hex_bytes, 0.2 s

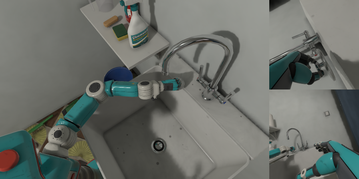R -154 618 -144, 3 11 99, 92 -40 1, 63, tips 10 -8 81, 14 69 82, 3 70 83, -8 70 80, -19 69 68. L 101 646 399, 49 45 75, -87 19 45, 8, tips 10 -18 82, 11 -43 83, 4 -29 44, -7 -28 40, -14 -26 36. Camera 1006, -12 86 50, 99 13 0

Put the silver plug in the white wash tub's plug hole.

800800800800800800000800800800800800800800800800800800800800800800800800800800800800FFF800800800800800800800800800800800800800800800
